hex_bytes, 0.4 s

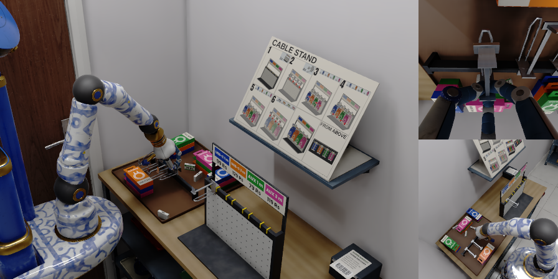R -132 1188 1661, 32 91 24, -17 -20 97, 1, tips 0 -8 146, 6 1 146, -11 6 148. Base. Camera 1290, 0 54 84, 100 0 0

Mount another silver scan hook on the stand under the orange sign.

7DB7E27D57F280B808FFF80080080080080F8018037EE7F7800800800
